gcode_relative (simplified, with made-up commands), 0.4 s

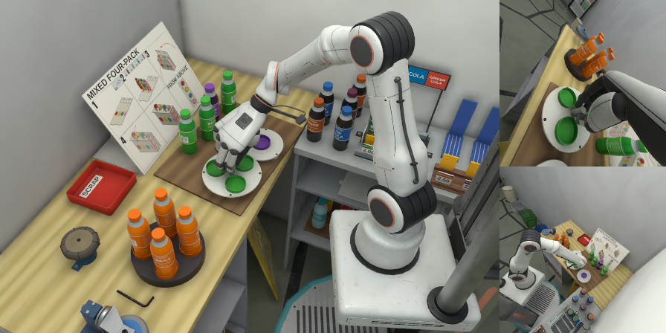R 464 -275 93, 23 -8 -97, 61 79 8, 10, tips 22 52 176, 34 84 178, 9 84 177, -14 58 84, -30 58 76. Camera 360 670 1125, 4 -67 -74, -100 -6 0

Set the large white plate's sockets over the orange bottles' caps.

G91 G1 X0.1 Y0.4 Z11.5 A0.0 B0.0 C0.0 S0.0
M100 (ring) -0.9 0.6 -2.3
M100 (little) -0.6 1.3 -3.4
